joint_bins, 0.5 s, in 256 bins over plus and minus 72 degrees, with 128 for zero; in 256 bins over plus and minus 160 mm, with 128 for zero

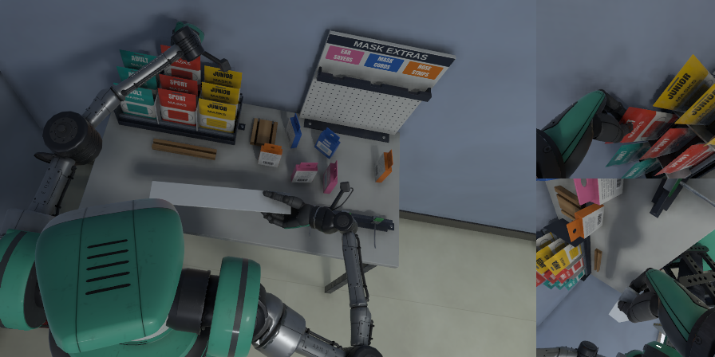R joints -45 62 46 123 132 -66 100, 363 -248 990, 23 96 19, 10 17 -98, 0, tips 17 42 123, 17 55 125, 4 54 124, -12 51 121, -27 54 109. L joints 105 0 -82 42 52 -77 27, 714 35 1062, 8 35 -93, -99 17 -2, 0, tips 16 -41 124, 21 -54 126, 5 -53 125, -13 -51 121, -28 -50 109. Torso joints 233. Base. Camera -65 -170 2043, 41 -7 -91, 12 -98 13

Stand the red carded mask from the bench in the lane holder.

128 128 128 128 128 128 128 1 127 128 128 128 128 127 128 128 128 128 128 128 128 128 128 120 130 126 132 123 132 133 0 128 128 128 128 128 128 128 128 128 128 127 129 128 128 128 128 128 128 128
